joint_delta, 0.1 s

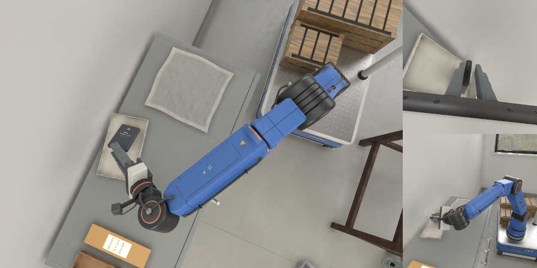R joints 34 34 65 -63 83 37, 850 -752 98, -45 -77 -46, -64 -8 76, 24. Camera 849 -472 980, -15 -4 -99, -32 95 1

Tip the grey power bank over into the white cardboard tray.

R496497451534507491540
